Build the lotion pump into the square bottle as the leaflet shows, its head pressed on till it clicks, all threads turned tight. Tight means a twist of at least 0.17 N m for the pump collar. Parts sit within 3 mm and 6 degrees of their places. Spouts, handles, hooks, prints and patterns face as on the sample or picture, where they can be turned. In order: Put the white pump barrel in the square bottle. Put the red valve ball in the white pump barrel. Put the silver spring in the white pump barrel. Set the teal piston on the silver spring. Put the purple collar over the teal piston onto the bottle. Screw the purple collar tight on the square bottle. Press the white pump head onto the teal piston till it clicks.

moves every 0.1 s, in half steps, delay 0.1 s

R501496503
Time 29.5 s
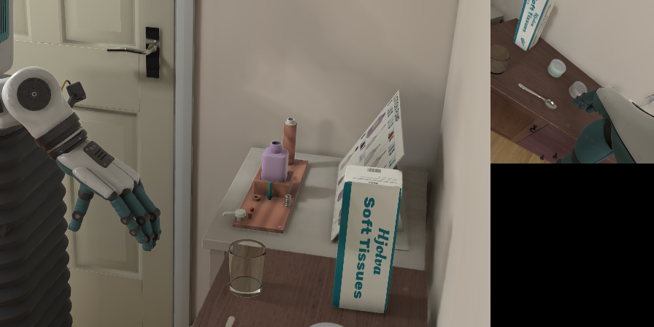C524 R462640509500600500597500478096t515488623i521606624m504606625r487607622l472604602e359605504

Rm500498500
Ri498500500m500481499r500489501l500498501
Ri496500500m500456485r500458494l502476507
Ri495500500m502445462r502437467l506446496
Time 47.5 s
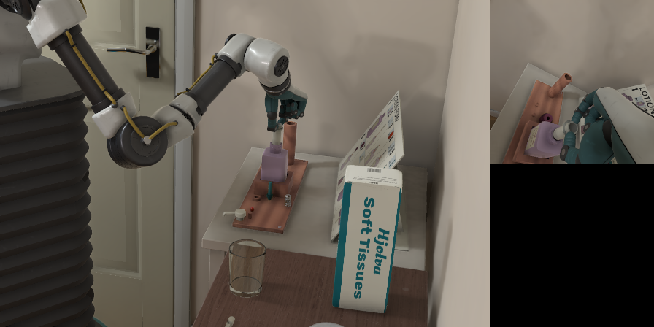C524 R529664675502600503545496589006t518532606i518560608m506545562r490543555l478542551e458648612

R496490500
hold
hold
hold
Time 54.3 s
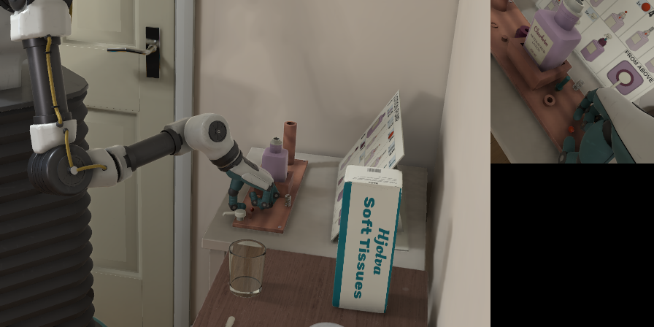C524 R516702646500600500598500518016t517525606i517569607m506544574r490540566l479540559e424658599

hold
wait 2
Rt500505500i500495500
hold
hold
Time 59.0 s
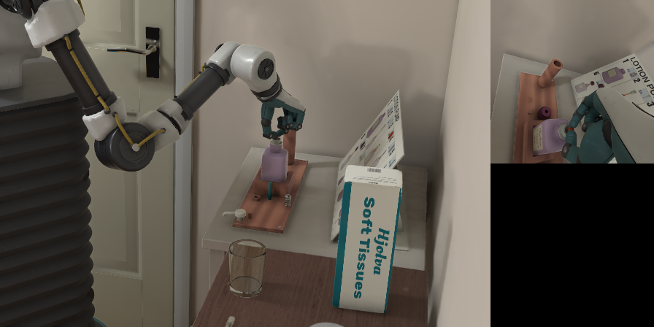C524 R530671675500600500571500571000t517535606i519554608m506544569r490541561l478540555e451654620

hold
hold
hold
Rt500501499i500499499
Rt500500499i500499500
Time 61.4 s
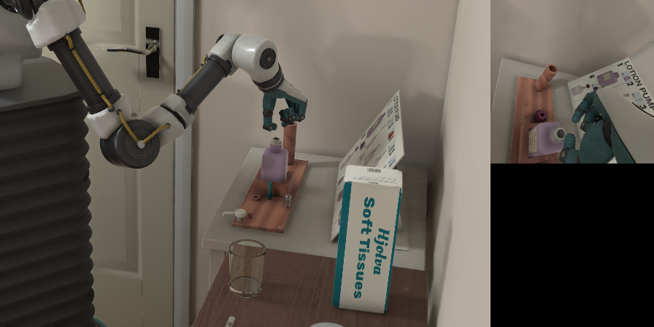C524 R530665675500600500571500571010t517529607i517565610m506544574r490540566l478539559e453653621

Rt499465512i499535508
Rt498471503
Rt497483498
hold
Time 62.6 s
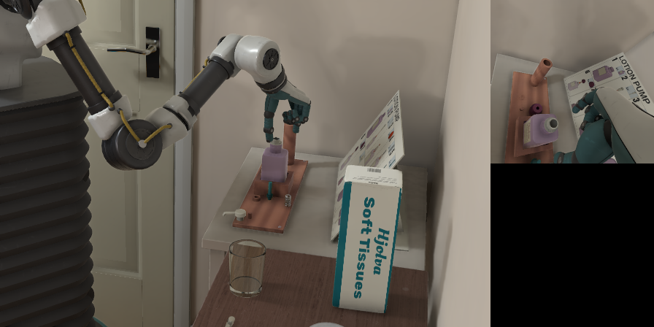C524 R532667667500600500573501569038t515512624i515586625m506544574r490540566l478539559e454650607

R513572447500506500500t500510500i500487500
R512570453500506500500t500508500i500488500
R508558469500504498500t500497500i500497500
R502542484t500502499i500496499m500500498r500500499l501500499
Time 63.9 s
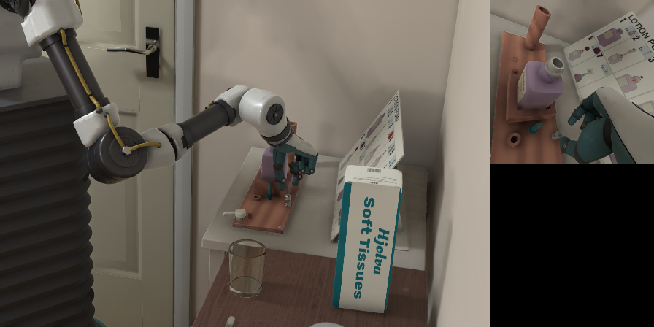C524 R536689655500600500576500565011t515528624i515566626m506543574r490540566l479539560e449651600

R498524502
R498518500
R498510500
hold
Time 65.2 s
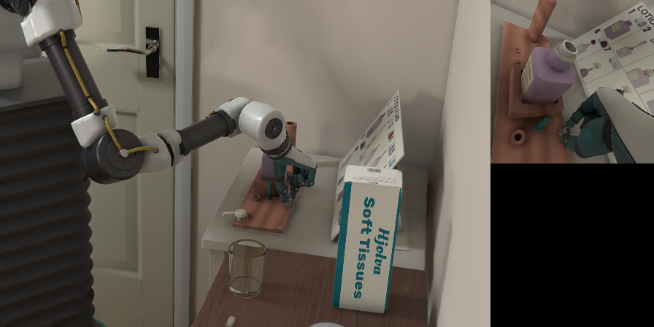C524 R536694655500600500576500565002t515534625i516559627m506543574r490540566l479539560e448652602

Rt501509496i501491496m500500497r501500497l501500497
R498494500t501511497i501490497m500500497
R498488500m500500497r500500497l501501497
R498478502m500500497r500500497
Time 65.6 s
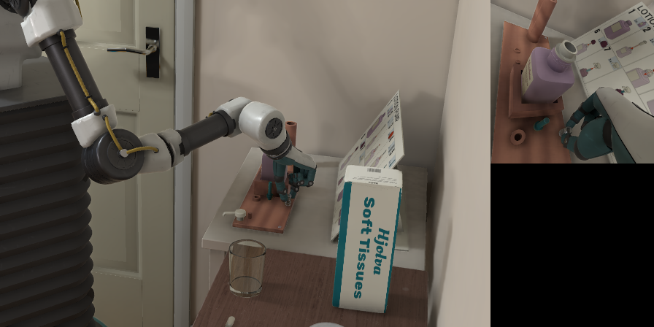C524 R536694655500600500576500565001t515535624i516558626m506543571r491540563l479539557e448652602

R498468502m500500497r500500497l500500498
R497446508504498502500m500500497r500500497l500500498
R494418517507496507500
R490398531510490513500m500500497r500501497l500501498
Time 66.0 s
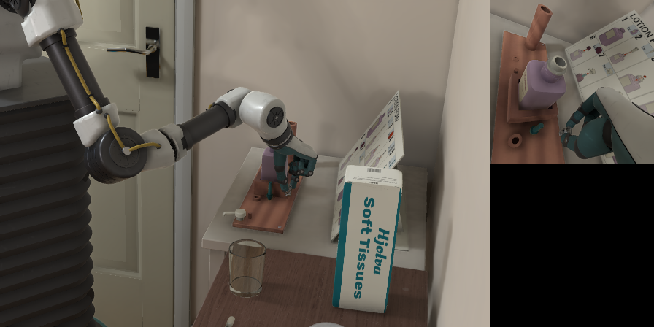C524 R535684657498600502575500566001t515535625i516558626m507544567r490540559l479540554e451649599

R486396545516486518500
R485400555520482521500m500500497l500501498
R483408558520482521500r499501499
R483436554518484518500
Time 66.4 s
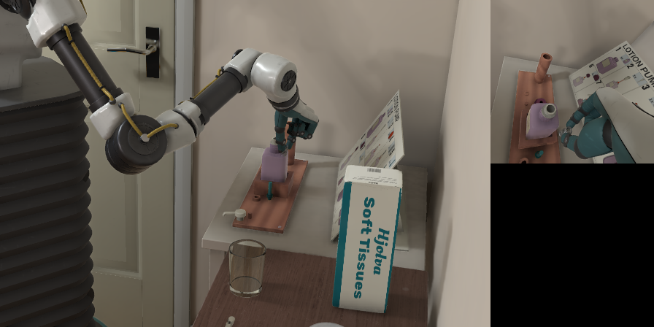C524 R533667666486598512568501573001t515535625i516558626m507544565r491541557l478541552e459644599

R484478544512490514500m500501498r499501499l500501499
R488506531507494507500
R492506515504498502500
Rr500501499
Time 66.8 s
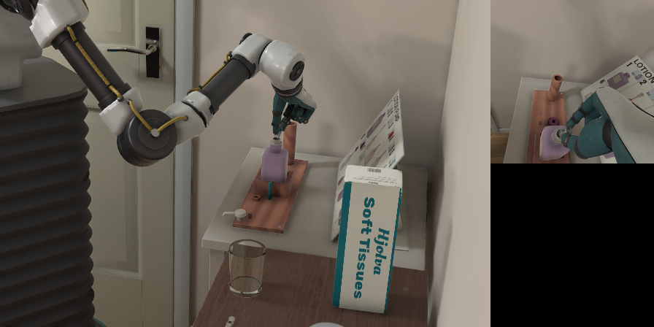C524 R530663674477596518563500578001t515535625i516558626m507545562r490542556l478542551e463644606

hold
hold
R498500500
R496502501
R496502501
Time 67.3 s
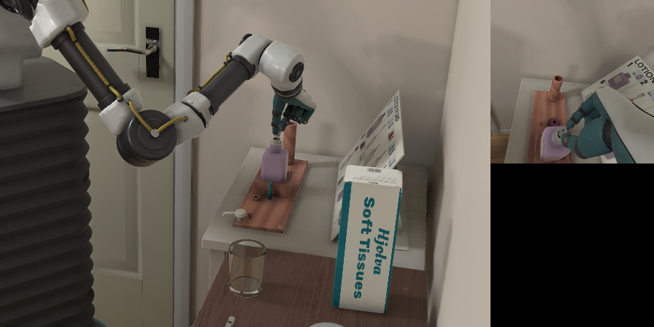C524 R530663674477596518563500578001t515535625i516558626m507545562r490543556l478542551e463644605

R498500500
R502500496
R502500496498500498500
R498498502493500489500
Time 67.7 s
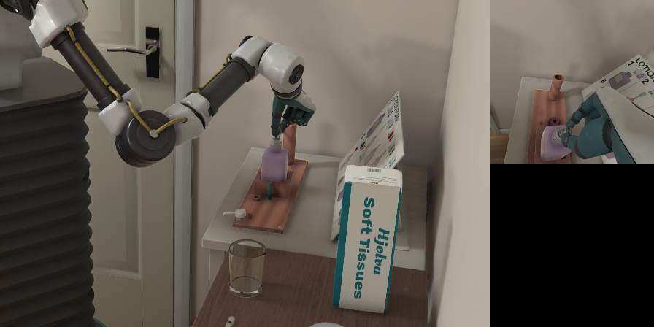C524 R530664673477596518563500578001t515535625i516558626m507545562r490543556l478542551e462644605

R491498507486500480500
R487498508483500478500
R487498508484500482500
R493498505489500489500
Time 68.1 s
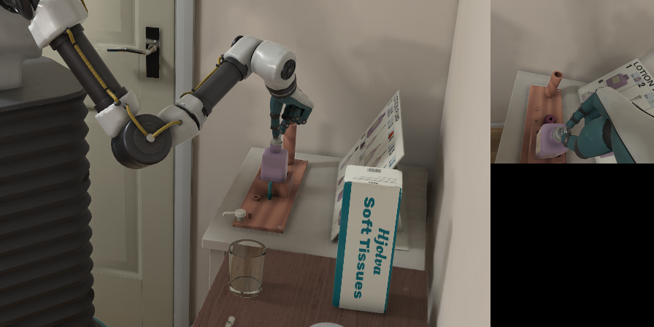C524 R529664674489599510563500578001t515535625i516558626m507545562r490543556l478542551e458648611

hold
hold
hold
R496496500
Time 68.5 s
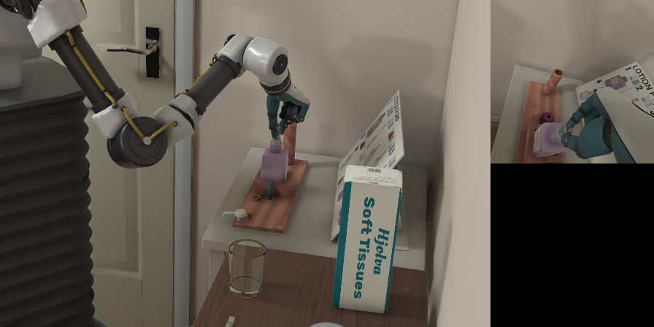C524 R529665674492599506563500578001t515535625i516558626m507545562r490543556l478542551e458649613

R496498501499500496500
R494502503493500491500t502510497r500501500
R493504505493500491500
R494504503
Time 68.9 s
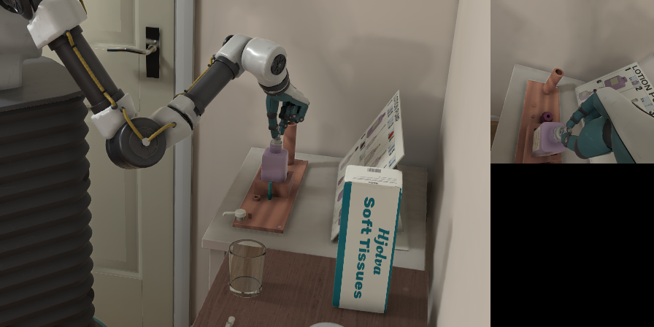C524 R529665674495600505563500578001t515535625i516558626m507545562r490543556l478542551e456650614

R496502501498500498500
hold
hold
R498496500
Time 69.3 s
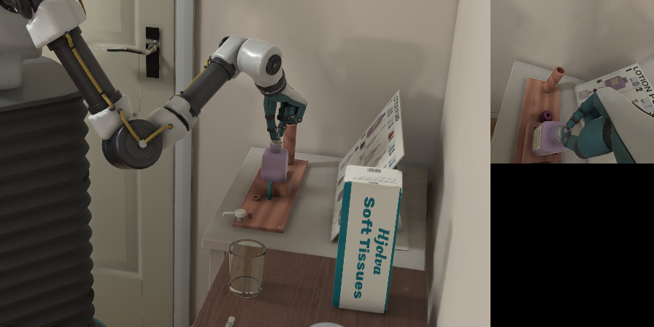C524 R529666675497600503563500578001t516535625i516558626m507545562r490543556l478542551e455651616

hold
Rt501507498i501492498
Rt500502499i500497499
Rt500499500i500501500
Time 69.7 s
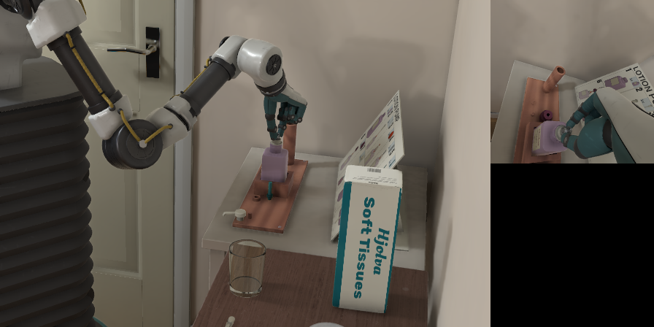C524 R529666675497600503563500578001t515535625i516559626m507545562r490543556l478542551e455651616

Rt500497500i500503500
Rt500495500i499505500
Rt500493500i499508499m500499505r500498503l501498503
Rt500496500i499505499m500499504l500499503
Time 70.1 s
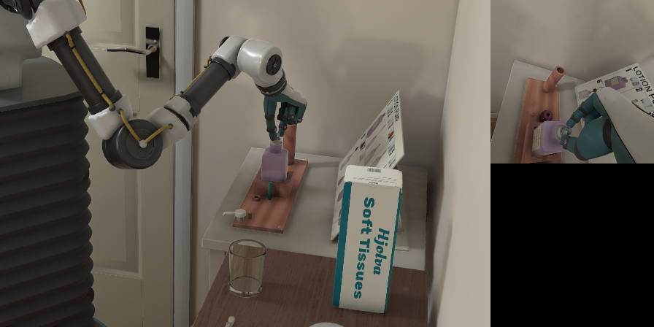C524 R529666675497600503563500578006t515532625i515561626m507545562r490543556l478542551e455651616

Rm500499507r500498507l500499504
R498494500r500500504l500499502
R497486496500506500500i500499500r500500503l501497504
R495476489500516500500m500500502r500500502l501498503
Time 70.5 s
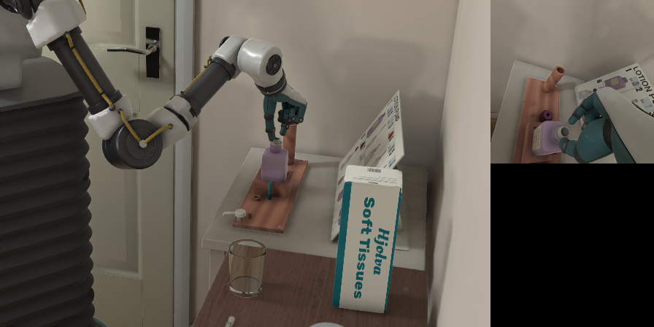C524 R529666675497600503563500578012t515528625i515567625m507543569r490541562l478541555e455651615

R492478483498526500500m500500502r500500502l501499503
R493486477498532498500r500500502
R493496477498536498500m499500502r500500502
R493504477498538500500m499500502l500501501
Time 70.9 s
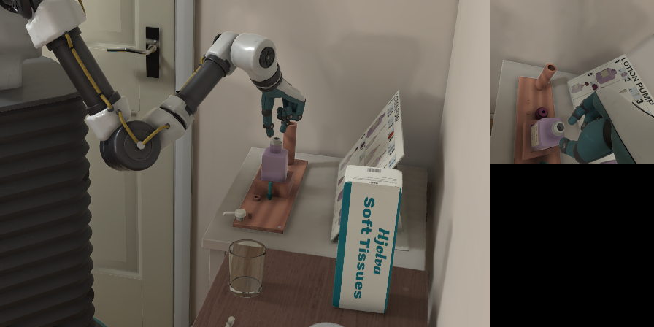C524 R528663671498600502574500567012t515528625i515566625m507543571r490541564l479538558e453652614

R492510483498538500500m500500502r500499501
R494514483498538500500m500501502
R494516485498536500500
R494518485498536500500
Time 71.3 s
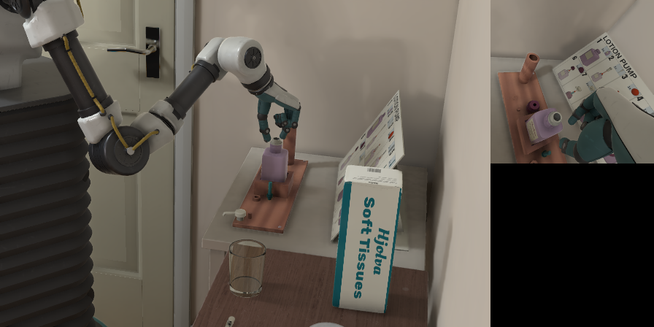C524 R527666667498600502591500542012t515528625i515566625m506543574r490540566l479539559e446656618

R494520487498536500500
R494522487496536500500
R496526487496538500500
R496530487498538498500
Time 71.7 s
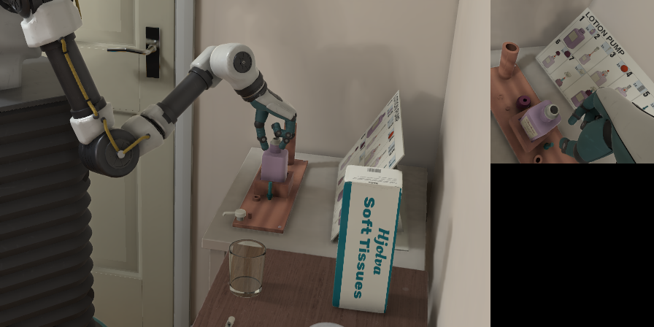C524 R526670664499600501598501521012t515528625i515566625m506544574r490540566l479539559e442658622

R496538487498534498500
R493548489498530500500
R495546493498518500500
R496538498498508500500
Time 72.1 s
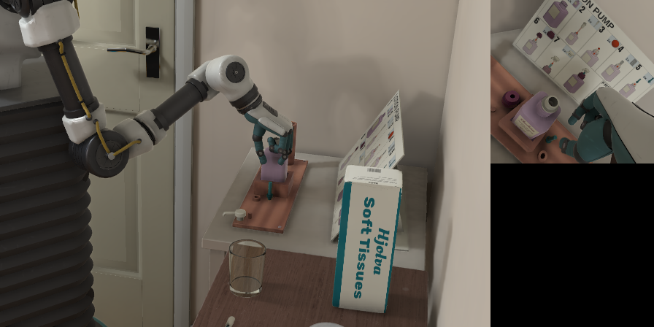C524 R526679661499600500600501494012t515528625i515566625m506544574r490540566l479539559e435660627

R498522500
hold
R498496500500500498500
hold
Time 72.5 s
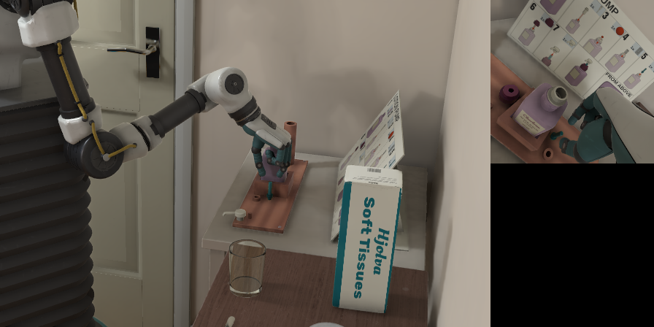C524 R526684661499600500600501493012t515528625i515566625m506544574r490540566l479539559e434660627

R498496500
R498504500
R500514500
R500524500
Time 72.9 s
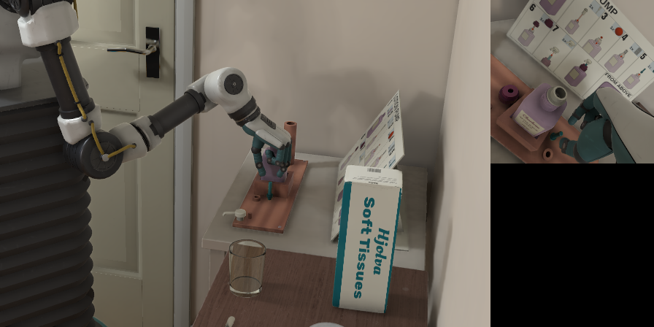C524 R526684661500600500600500493012t515528625i515566625m506544574r490540566l479539559e434660627

R498526502
R496522501
R498514502
R498506500
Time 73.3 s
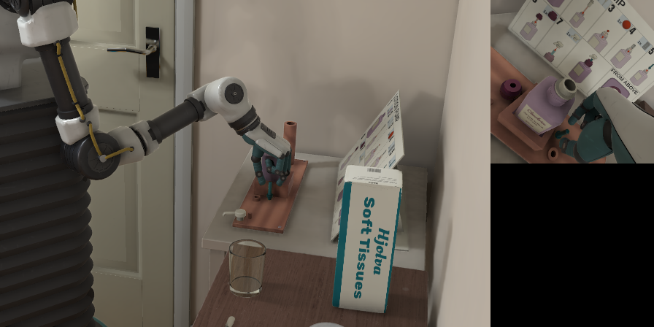C524 R526690661500600500600500493012t515528625i515566625m506544574r490540566l479539559e432661626

hold
hold
hold
Rt500506500i501495500
hold
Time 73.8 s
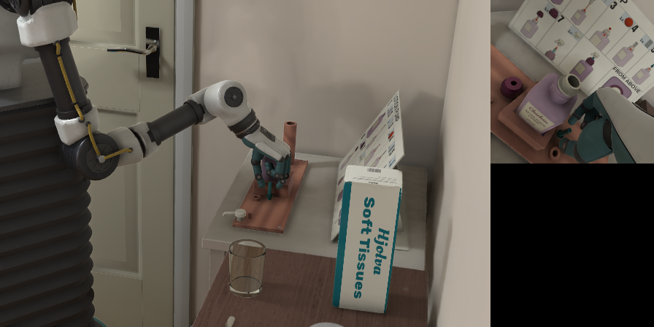C524 R526691661500600500600500493012t515528625i515566625m506544574r490540566l479539559e432661626

Rt500506500i501495500
Rt500506500i500495500
Rt500505500i500495500
Rt500506500i500495500
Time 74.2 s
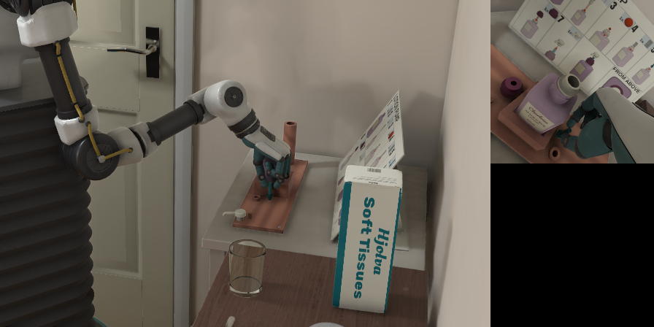C524 R526691661500600500600500493000t515536625i516558626m506544574r490540566l479539559e432661626

Rt500506500i501495500
Rt500505498i501496498
Rt501510496i502490496m500500497r500501498l500500498
Rt501515493i502484493r500500497
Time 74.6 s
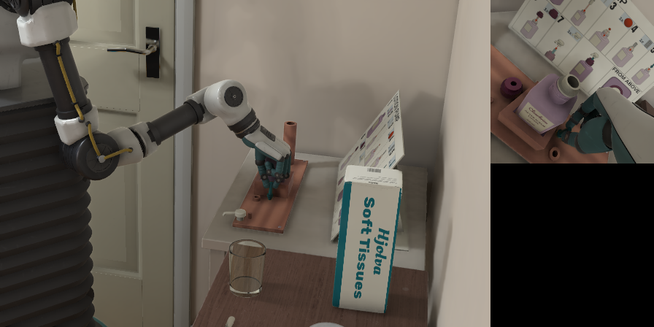C524 R526691661500600500600500493000t515538625i516557626m506544574r490540566l479539559e432661626

R498494500t501516494m500500497r500500497l501500497
R498490500t502515494m500500497r500500497
R498480502i503485494m500500497r500500497l501501498
R500468502m500500497r500500497l500500498
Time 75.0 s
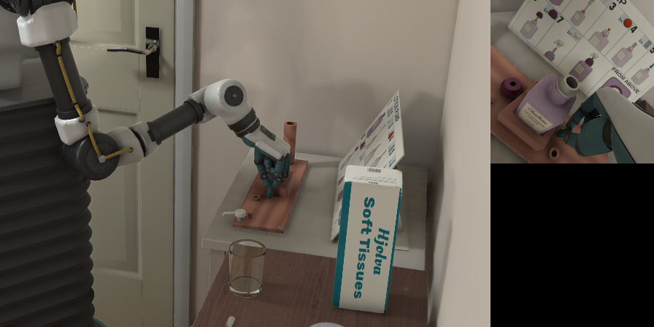C524 R526689661500600500600500493000t515539624i516556625m506544570r490540562l479540556e433661626

R500446502502498500500m500500497r500500497l500500498
R500418502502496500500
R501408508506486503500m500500497r500501497l500501498
R502414514510474503500
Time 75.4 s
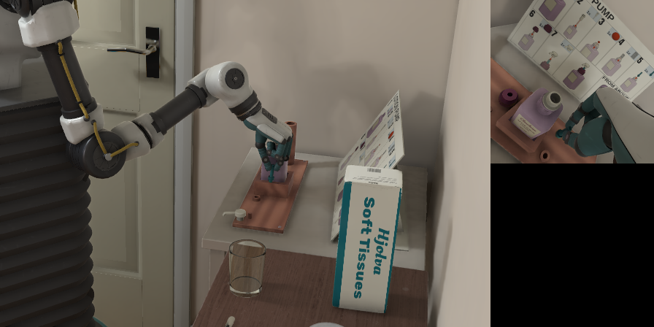C524 R526678661500600501600500495000t515539624i517556625m506544567r490540559l479540554e436660626

R504428519512466503500m500500497l500501498
R506442519514464504500
R506452519514464504500m500501498r499501499l500501499
R506458519514464504500
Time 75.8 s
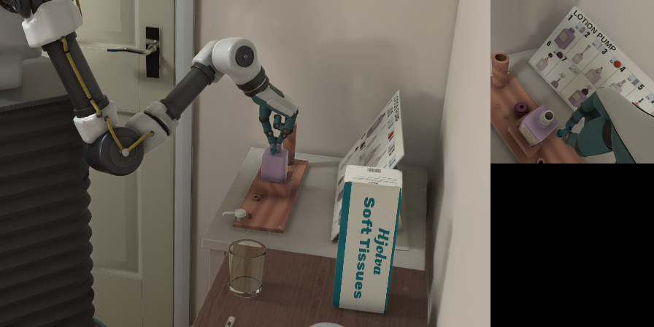C524 R528665665496600509598502518000t515539624i517556625m506544564r490541557l478541552e445657621

R505460523514464502500
R505466525514464502500t503515495r500502499
R505478525514468504500
R506500521512476503500
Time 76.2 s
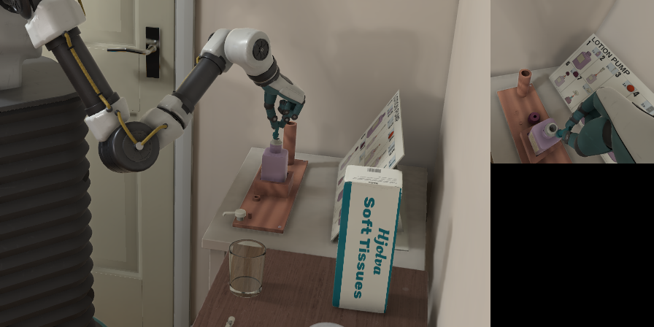C524 R529658670491598516591501542000t515539624i517556625m506545563r490543556l478542551e454651612

R504510515508484501500
R501508508
hold
hold
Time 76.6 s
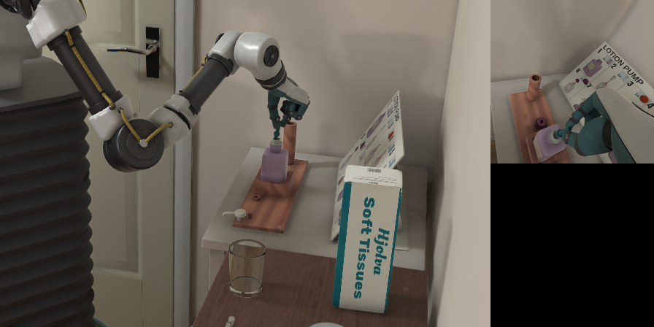C524 R530660673488597519586500551000t516539624i517556625m506545563r490543556l478542551e456649610

hold
R498500500
R500502500
R498504502
R496504503
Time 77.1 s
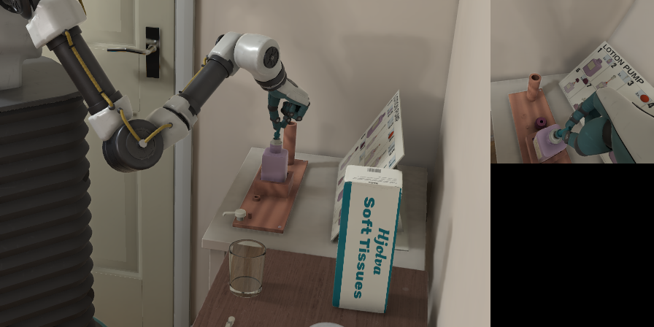C524 R530660673488597519586500551000t516539624i517556625m506545563r490543556l478542551e456649610

R496504503
R498502502
R498500500
R500500498498500500500
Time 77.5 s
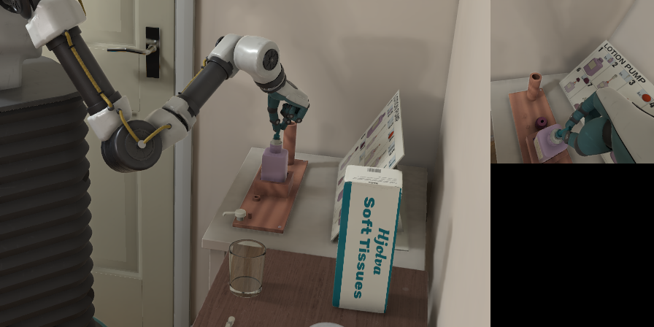C524 R530661673489597519586500551000t516539624i517556625m506545563r490543556l478542551e455650610

R496500501491500491500
R491500507484498482500
R485502510480500479500
R487502510482500482500
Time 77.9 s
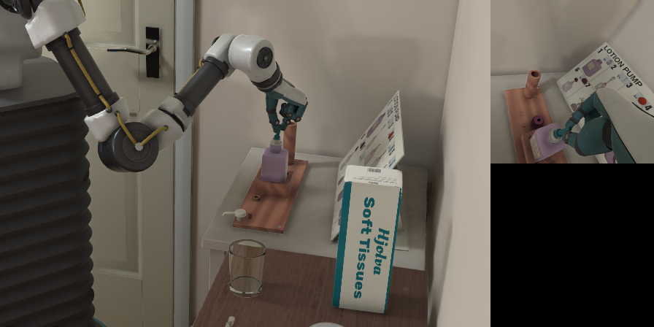C524 R530662673496599513586497551000t516539624i517556625m506545563r490543556l478542551e453652614

R491502507487500488500
R496500503495500493500
R498498500t504515495
hold
